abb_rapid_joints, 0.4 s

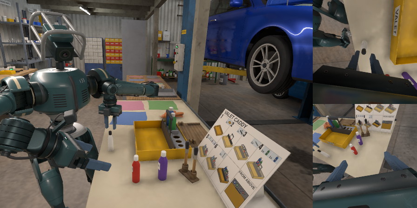R joints 87 41 -71 59 128 -78 -64, 612 -188 271, 14 81 -58, 99 -16 0, 110. L joints 82 41 -77 140 -87 100 36, 269 121 148, -2 0 -100, 89 46 -2, 32. Torso joints 408. Base. Camera 1032 -444 588, -60 74 -31, 77 64 4
T_ROB_R: MoveAbsJ [87.0,40.9,-71.1,58.6,127.9,-77.7,-64.2], vmax, fine, tool0;
T_ROB_R: g_MoveTo 110.0;
T_ROB_L: MoveAbsJ [82.2,40.8,-76.5,139.7,-86.5,99.6,35.9], vmax, fine, tool0;
T_ROB_L: g_MoveTo 31.9;
Set_torso [407.7];
Set_base [0.0,0.0,0.0];

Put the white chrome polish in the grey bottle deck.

T_ROB_L: MoveAbsJ [77.6,40.5,-81.2,140.1,-94.9,97.4,36.2], vmax, fine, tool0;
Set_base [0.1,0.0,0.0];
